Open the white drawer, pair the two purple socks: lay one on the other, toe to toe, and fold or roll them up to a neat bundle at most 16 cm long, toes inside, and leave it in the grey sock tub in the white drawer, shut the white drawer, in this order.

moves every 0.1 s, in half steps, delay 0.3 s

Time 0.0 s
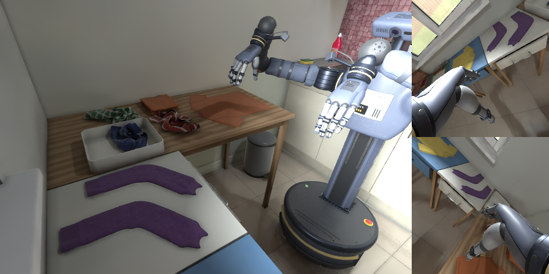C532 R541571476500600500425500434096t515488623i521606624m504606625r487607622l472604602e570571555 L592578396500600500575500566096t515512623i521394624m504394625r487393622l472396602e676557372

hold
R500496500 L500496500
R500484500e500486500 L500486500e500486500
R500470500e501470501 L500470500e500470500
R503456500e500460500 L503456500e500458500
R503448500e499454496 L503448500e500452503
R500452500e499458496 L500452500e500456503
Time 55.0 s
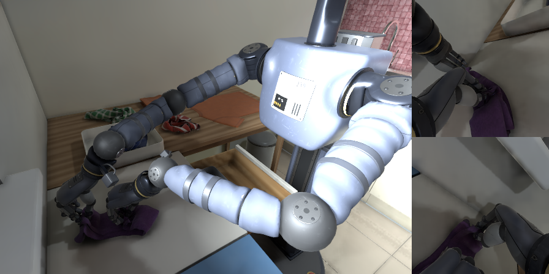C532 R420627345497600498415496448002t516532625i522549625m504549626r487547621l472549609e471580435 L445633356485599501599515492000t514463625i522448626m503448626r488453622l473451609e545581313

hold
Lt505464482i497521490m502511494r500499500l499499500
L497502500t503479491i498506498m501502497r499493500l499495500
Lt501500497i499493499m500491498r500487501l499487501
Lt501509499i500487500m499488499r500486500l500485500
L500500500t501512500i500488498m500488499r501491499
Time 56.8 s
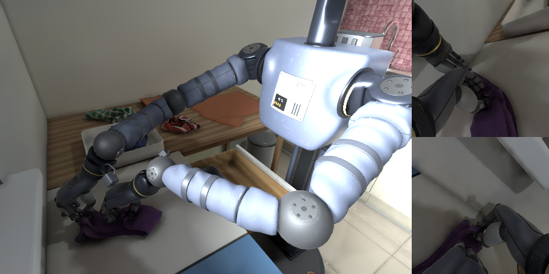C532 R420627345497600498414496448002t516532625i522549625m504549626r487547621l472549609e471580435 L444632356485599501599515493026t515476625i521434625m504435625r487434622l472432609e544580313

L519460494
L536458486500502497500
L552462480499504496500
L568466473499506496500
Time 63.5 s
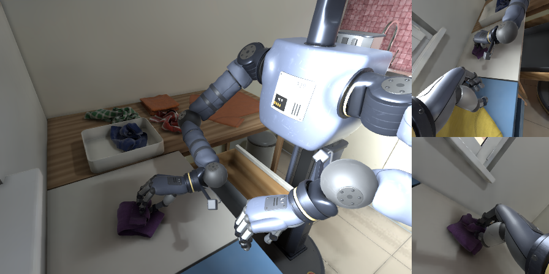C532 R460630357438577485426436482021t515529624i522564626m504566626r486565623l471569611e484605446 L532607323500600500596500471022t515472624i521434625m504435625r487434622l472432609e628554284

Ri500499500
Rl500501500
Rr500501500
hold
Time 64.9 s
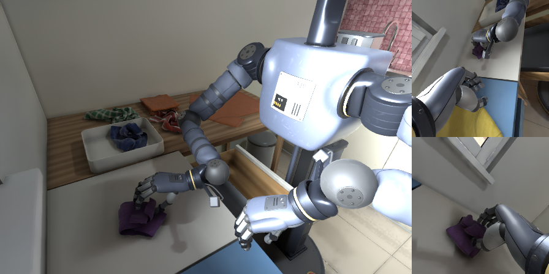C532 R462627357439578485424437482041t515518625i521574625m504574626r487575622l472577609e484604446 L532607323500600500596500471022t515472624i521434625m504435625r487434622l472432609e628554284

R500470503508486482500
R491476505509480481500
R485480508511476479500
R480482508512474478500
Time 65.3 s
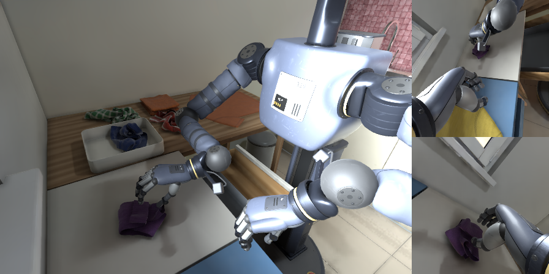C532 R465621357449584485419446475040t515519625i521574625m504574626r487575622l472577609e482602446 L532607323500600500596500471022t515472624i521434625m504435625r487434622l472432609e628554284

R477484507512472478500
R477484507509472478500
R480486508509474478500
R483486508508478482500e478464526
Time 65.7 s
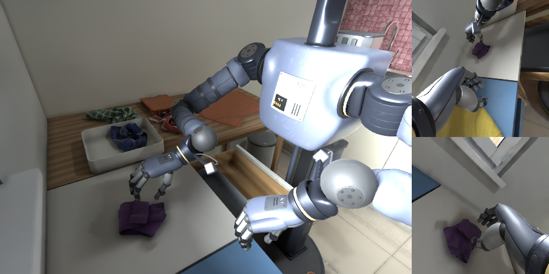C532 R462617358465593485418462456040t515519625i521574625m504574626r487575622l472577609e477596452 L532607323500600500596500471022t515472624i521434625m504435625r487434622l472432609e628554284

R486488505506482486500e482468519
R489492502506486489500e490480512
R491494502503490492500
R496498501502494496500
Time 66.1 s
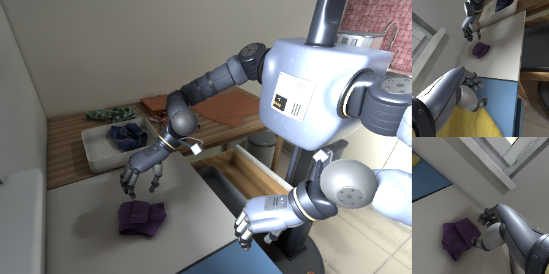C532 R458614360482598487424478439040t515519625i521574625m504574626r487575622l472577609e471588460 L532607323500600500596500471022t515472624i521434625m504435625r487434622l472432609e628554284

hold
hold
hold
R500500500500498500500t500492500i500509500m500509500r500509500l500508500
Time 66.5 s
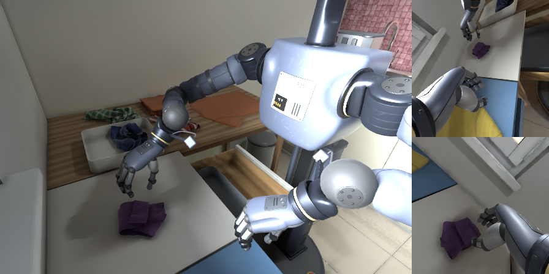C532 R457613360487598488427482434040t515519625i521574625m504574626r487575622l472577609e470586461 L532607323500600500596500471022t515472624i521434625m504435625r487434622l472432609e628554284

R500502500501492499500t500483500i500517500m500517500r500515500l500515499
R499504499503486497500t500476500i500524500m500520501r500520501l500520496
R499506496504480499500t500477499i500521500m500524500r500522500l500518494
R499508493506472497500t500483498i500513499m500517499
R500508492507466496500i500507499r500510499l500507496
R500508492507464496500i500504499r500505499
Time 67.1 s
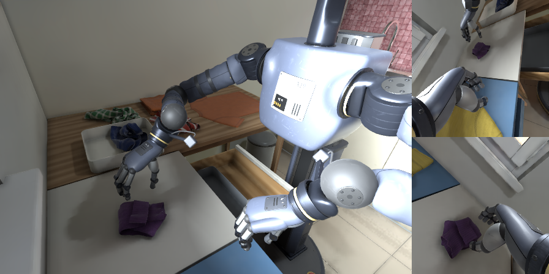C532 R457614360488599489430484430070t515504625i521590626m504589626r487589622l472592608e470586462 L532607323500600500596500471022t515472624i521434625m504435625r487434622l472432609e628554284

R499510493507464496500
R499510493507464496500
R499508493507464496500
R500510492507464496500
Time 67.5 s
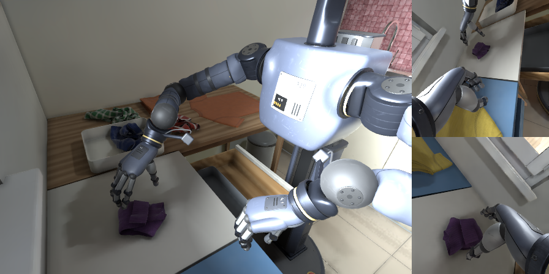C532 R458616358493599492448489415096t515488623i521605624m504606625r487606622l473601604e468583463 L532607323500600500596500471022t515472624i521434625m504435625r487434622l472432609e628554284

R500512492506464497500
R499518493506464497500
R499524493504466496500e498494486
R500534494503472497500e499500487
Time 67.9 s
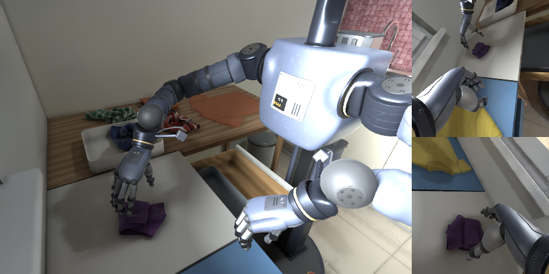C532 R458618357497600496472496404096t515488623i521606624m504606625r487607621l473601604e467580462 L532607323500600500596500471022t515472624i521434625m504435625r487434622l472432609e628554284

R500544497503478500500
R500550500501484501500
R501548501500490500500
R501542501
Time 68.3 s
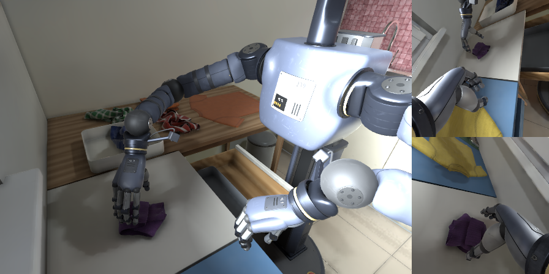C532 R458624355500600499498499400096t515488623i521606624m504606625r487607621l473601604e467580458 L532608323500600500596500471022t515472624i521434625m504435625r487434622l472432609e628554284

R500532500
R499522501
R499514501
R500506500
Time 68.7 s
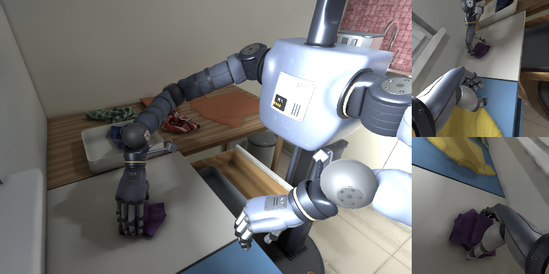C532 R458633355500600500505500400096t515488623i521606624m504606625r487607621l473601604e468583457 L532607323500600500596500471022t515472624i521434625m504435625r487434622l472432609e628554284

hold
hold
hold
Rt500503501i500499500m500499500r500499500l499501500
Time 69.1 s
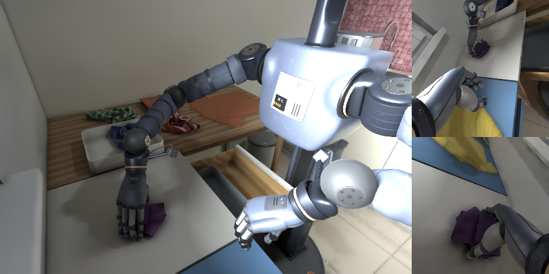C532 R458637355500600500505500400096t515488623i521606624m504606625r487607621l473601604e469584457 L532607323500600500596500471022t515472624i521434625m504435625r487434622l472432609e628554284

Rt500514501i500491501m500490500r500490500l500491504
Rt500517501i500488501m500487500r500488500l500490505
Ri500486500m500487500r500488500l500492504
Rt500512500i500487500m500488500r500488500l500492502
Rt500514500i500487500m500488500r500488500l500488501
Rt500514500i500487500m500488500r500488500l500487501
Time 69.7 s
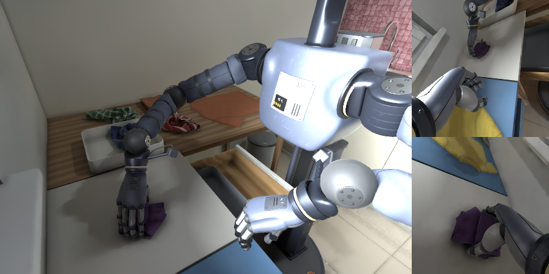C532 R458637355500600500505500400084t515499624i521598625m504598625r487599622l472595607e469584457 L532607323500600500596500471022t515472624i521434625m504435625r487434622l472432609e628554284

Rt500512500i500487500m500488500r500488500l500488500
Rt500508500i500490500m500488500r500488500l500495500
Rt500501500i500499500m500499500r500494500
Rt500501500i500499500m500501500r500495500l500498500
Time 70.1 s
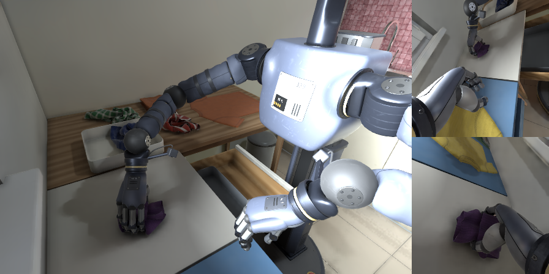C532 R458637355500600500505500400054t515514624i521582625m504583625r487584622l473582609e469584457 L532607323500600500596500471022t515472624i521434625m504435625r487434622l472432609e628554284

Rt500502500i500499500m500501500r500496500l500496500
hold
R500498500
R500496500t500503500r500498500l500498500
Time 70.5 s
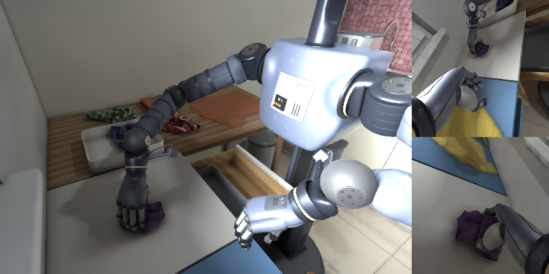C532 R458637355500600500505500400042t515519624i521575625m504577625r487574622l472575609e469584457 L532607323500600500596500471022t515472624i521434625m504435625r487434622l472432609e628554284

R500490500i500498500m500499500
R500484500r500498500
R500478500t500503499i500498500m500498500l500498500
R500472503i500498500r500498500
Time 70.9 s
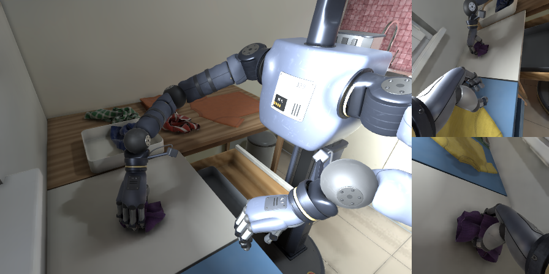C532 R458636355500600500505500400039t515520625i521573625m504575625r487571622l472572609e469584457 L532607323500600500596500471022t515472624i521434625m504435625r487434622l472432609e628554284

R499468501
R500468500
R501474499t500501500
R500482500l500499500
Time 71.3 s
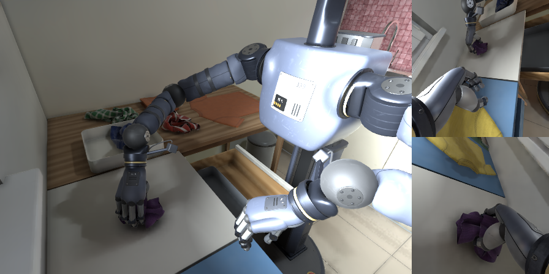C532 R458632355500600500505500400035t515523624i521572625m504574625r487569622l472571609e468582458 L532607323500600500596500471022t515472624i521434625m504435625r487434622l472432609e628554284

R500490500
Rt500501500i500499500m500499500r500499500
hold
hold
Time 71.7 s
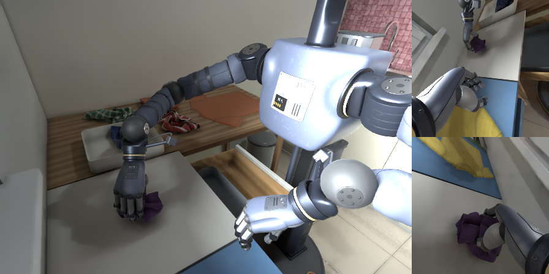C532 R458626355500600500504500400033t515524624i521571625m504573625r487568622l472570609e467580458 L532607323500600500596500471022t515472624i521434625m504435625r487434622l472432609e628554284

Rr500499500l501499500
hold
hold
Rl500499500
Rt499500500
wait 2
R508500506500498500500
R519500515500494500500
R536500524500490500500
R551500535500486500500
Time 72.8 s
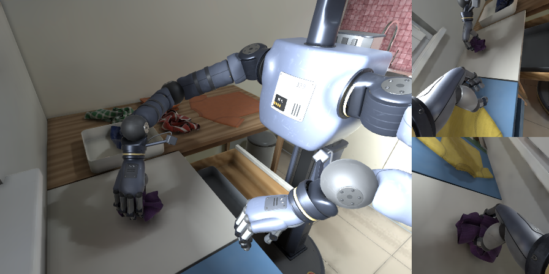C532 R458626355500600500505500400033t515524624i521570625m504572625r487567622l472569609e467580458 L532607323500600500596500471022t515472624i521434625m504435625r487434622l472432609e628554284

R569500548500482500500e503498548
R581500556500478500500e505496555
R589502562501476499500e507498556
R592502562501474499500
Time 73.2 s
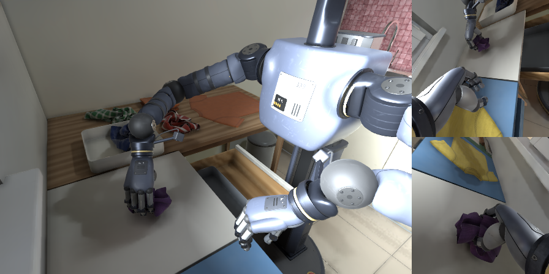C532 R467626361500600500513500401033t515524624i521570625m504572625r487567622l472569609e468581466 L532607323500600500596500471022t515472624i521434625m504435625r487434622l472432609e628554284

R592500562501474499500
R593502564501474499500
R592502565500476497500
R591502564499476499500
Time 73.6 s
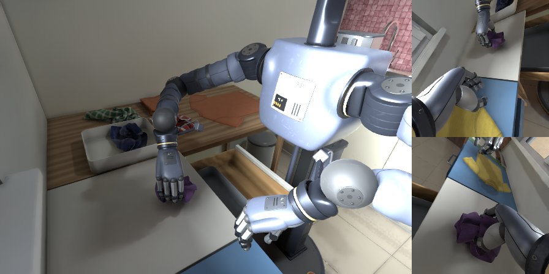C532 R486626374499600500531500405033t515524624i521570625m504572625r487567622l472569609e470580477 L532607323500600500596500471022t515472624i521434625m504435625r487434622l472432609e628554284

R587504559500476500500
R584510556501478499500
R573524547501482499500
R558536539500486500500
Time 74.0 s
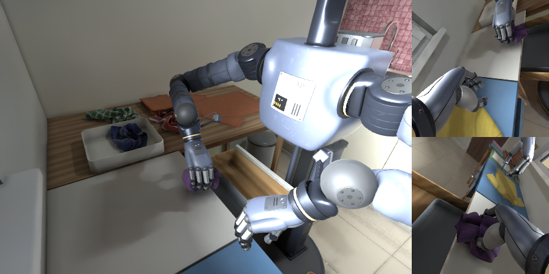C532 R505627388500600499547499412033t515524624i521570625m504572625r487567622l472569609e473581486 L532607323500600500596500471022t515472624i521434625m504435625r487434622l472432609e628554284

R541550527500490500500e515516513
R526560517500494500500
R512566508498498504500
R503566503497500506500
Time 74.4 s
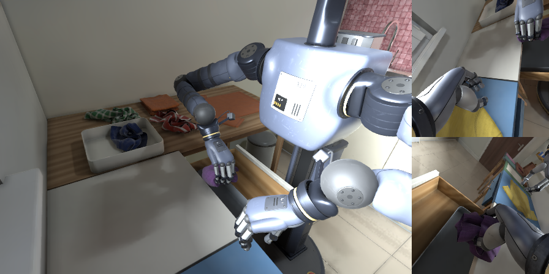C532 R520632398500600500558500419033t515524624i521570625m504572625r487567622l472568609e476584491 L532607323500600500596500471022t515472624i521434625m504435625r487434622l472432609e628554284

R497560500494500508500
R494556497492500512500
R492550494489500515500
R492546494489500518500
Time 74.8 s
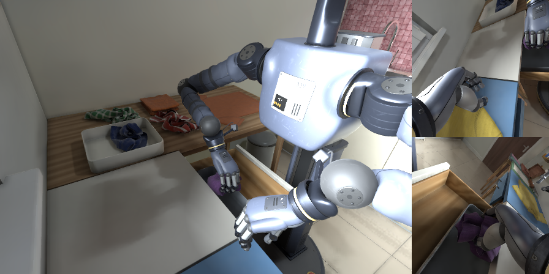C532 R522645399498600498559500420033t515524624i521570625m504572625r487567622l472568609e479588492 L532607323500600500596500471022t515472624i521434625m504435625r487434622l472432609e628554284

R490542495489500518500
R490538495489500515500
R493532495491500514500
R494526497494500511500
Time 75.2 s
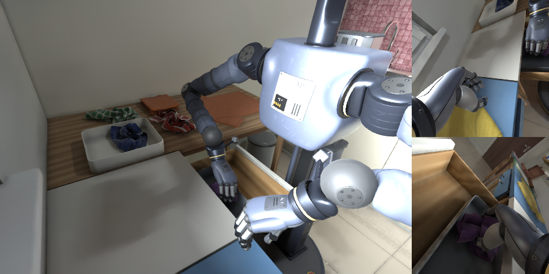C532 R520657398485599491559501419033t515524624i521570625m504572625r487567622l472568609e484594493 L532607323500600500596500471022t515472624i521434625m504435625r487434622l472432609e628554284

R494516497495500507500
R496510498497500506500
hold
hold
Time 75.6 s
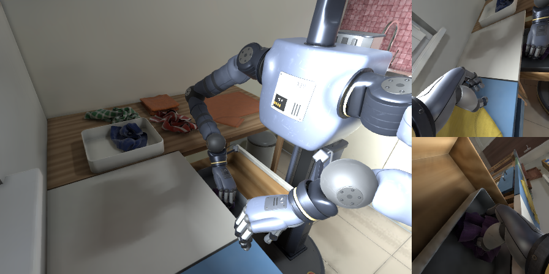C532 R518663397477596486559502419033t515524624i521570625m504572625r487566622l472568609e487596494 L532607323500600500596500471022t515472624i521434625m504435625r487434622l472432609e628554284

hold
hold
R500500500t500497501i500503501m500503501r500503501l500503500 Lt500510500i500491500m500491500r500491500l500490500
Rt500486502i500514502m500513501r500515502l500512500 Lt500518500i500483500m500482500r500482500l500484500
Rt500476502i500523502m500524501r500528501l498526498 Lt500525500i500476500m500475500r500475500l499477499
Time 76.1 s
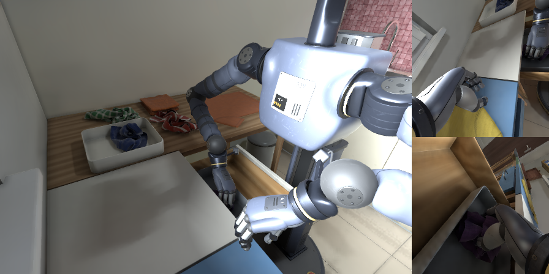C532 R517664396475596484559502419033t515524624i521570625m504572625r487566622l472568609e488597495 L532607323500600500596500471022t515472624i521434625m504435625r487434622l472432609e628554284

Rt500473499i500525499m500521500r500529499l499527496 Lt500524500i500478501m500481501r500479500l500479496
Rt500481498i500518498m500518499r500521498l500519494 Li500485500m500485500r500485500
Ri500510498m500509499r500511498l501509496
hold
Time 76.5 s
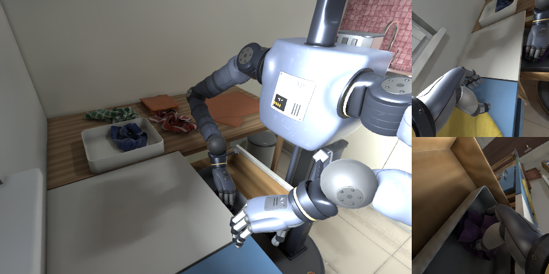C532 R517664397475596484559502419068t515506627i521588628m504589627r487586624l471587609e488597495 L532607323500600500596500471062t515491625i521414625m504414626r487413622l472412609e628554284

Rl500504498 Li500499500
hold
hold
R501498501
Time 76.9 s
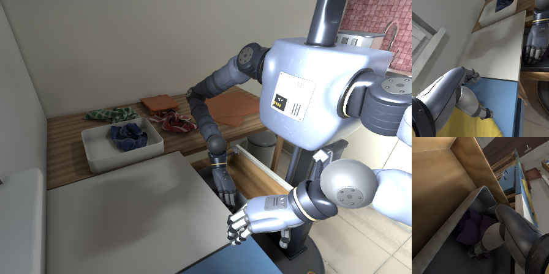C532 R517664396475596484559502419095t515492624i521602626m504602626r487602622l472601604e488597495 L532607323500600500596500471085t515503624i521403625m504404625r487403622l473406607e628554284

R503494500501500499500
R504486502502500496500
R506478503505500493500
R505468506506500489500
R508454506509500486500
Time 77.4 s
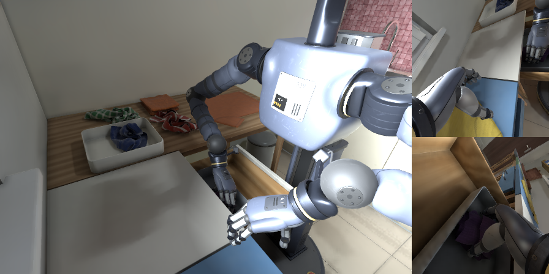C532 R518663397476596485559502419095t515492624i521602626m504602626r487602622l472601604e488597495 L532607323500600500596500471085t515503624i521403625m504404625r487403622l473406607e628554284

R510442508512500484500
R511432506511500482500
R507424505511500482500
R500420506509502483500 L499500501
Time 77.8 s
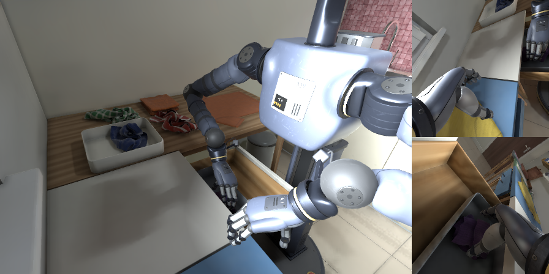C532 R520654398486599491559501420095t515492624i521602626m504602626r487602622l472601604e483592494 L532607323500600500596500471085t515503624i521403625m504404625r487403622l473406607e628554284

R484422506508506488500 L497502506
R466428507506510492500 L494504511500496500500
R446436509505514493500 L489508518500494500500
R427446512502518496500 L485512522500492500500
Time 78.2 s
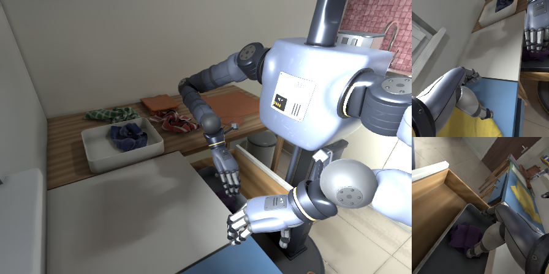C532 R521639400496600497559500419095t515492624i521602626m504602626r487602622l472601604e479587493 L532607323500600500596500471085t515503624i521403625m504404625r487403622l473406607e628554284

R413454517501522499500 L480516529500492500500
R404460520500526500500 L479518533499490501500e455516492
R398464525500528500500 L476518536499490501500e451514491
R399468532500528500500 L476518536500488500500e448522493
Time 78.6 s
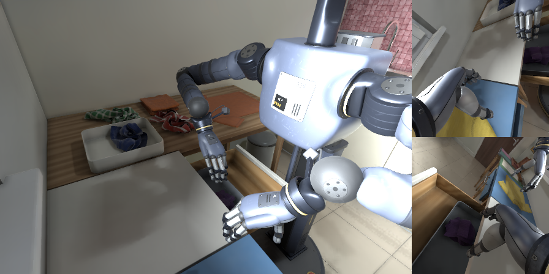C532 R508626402500600500549500413095t515492624i521602626m504602626r487602621l472601604e477577498 L529610327500600500597500476085t515503624i521403625m504404625r487403622l473406607e624556283

R402472538500528500500 L476520536500488500500
R403476545500528500500 L477520534500488500500
R406480548500530500500 L477518534500490500500
R410482550501528501500 L477518534500490500500
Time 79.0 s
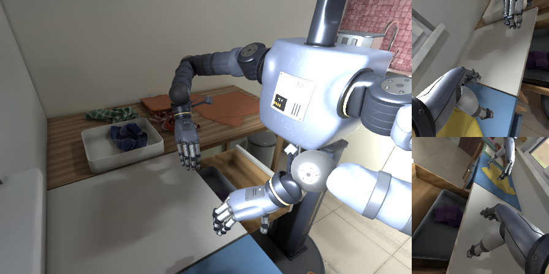C532 R487618408500600500530500405095t515492624i521602626m504602626r487602621l472601604e480566508 L524614335500600500599500484085t515503624i521403625m504404625r487403622l473406607e613560281

R420484546501524501500 L479516530500490500500
R435488538500520500500 L482514525500492500500
R452492528500516500500 L488512519500494500500
R468494518500510500500 L492508512
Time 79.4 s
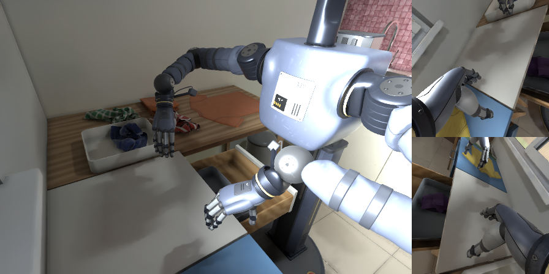C532 R465614419500600500508500400095t515492624i521602626m504602626r487602621l472601604e487558517 L518618343500600500600500493085t515503624i521403625m504404625r487403622l473406607e599568282

R483496511501506501500 L495502507
hold
hold
hold
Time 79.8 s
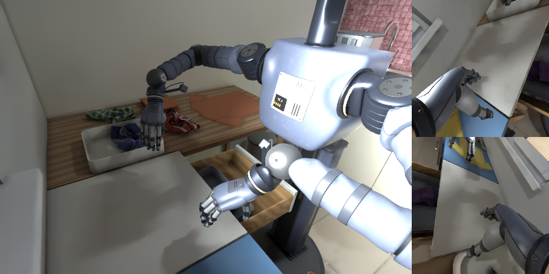C532 R458612424500600499499499400095t515492624i521602626m504602626r487602621l472601604e488556519 L516620345500600500600500495085t515503624i521403625m504404625r487403622l473406607e595571283

B498500500
B491500500
L503500500 B482500500
B472500500
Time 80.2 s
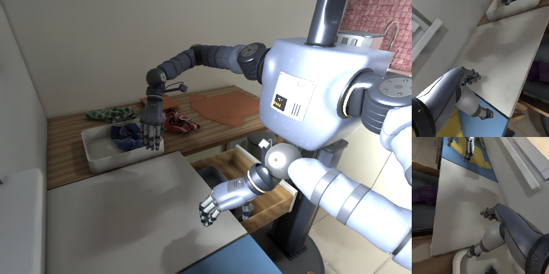C532 R457612424500600500499500400095t515492624i521602626m504602626r487602621l472601604e488556519 L516620346500600500600500495085t515503624i521403625m504404625r487403622l473406607e594571283

B462500500
B454500500
B447500500
B441500500
